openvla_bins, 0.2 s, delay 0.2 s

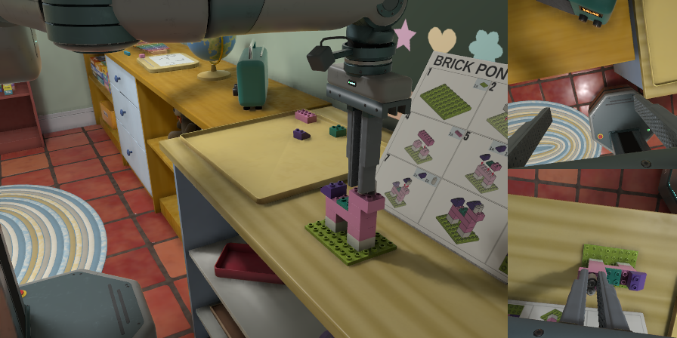R 160 18 715, 4 91 41, -42 -35 84, 14. L -247 -458 1358, 4 91 41, 41 36 -84, 128. Base. Camera 442, -5 -91 -41

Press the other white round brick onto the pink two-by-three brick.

127 130 128 128 128 128 1 128 128 128 128 128 128 255 128 128 128
